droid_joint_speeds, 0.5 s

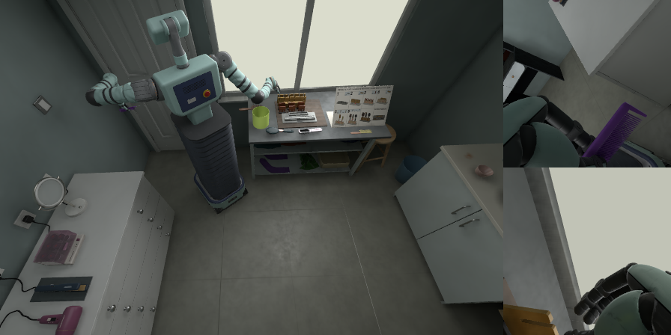R joints -36 26 46 85 34 -40 -9, 17 -740 892, -31 -46 -83, 82 -57 1, 18, tips 13 24 105, 18 55 106, 3 55 105. L joints 58 63 -67 82 144 -130 -130, 412 349 1031, 6 -24 -97, 91 -38 15, 0, tips 13 -31 104, 18 -41 105, 3 -42 105. Torso joints 406. Base. Camera -1093 342 1996, 47 -32 -82, -61 -80 -4

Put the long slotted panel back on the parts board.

[0.09, -0.14, -0.17, 0.52, -0.30, -0.62, 0.12, 0.50, 0.000, -0.019, 0.000, 0.000, 0.017, 0.000, 0.000, 0.017, 0.000, 0.00, 0.00, 0.00, 0.00, 0.00, 0.00, 0.00, 1.00, 0.000, 0.000, 0.000, 0.000, 0.000, 0.000, 0.000, 0.000, 0.000, 0.000, 0.000, 0.000, 0.000]
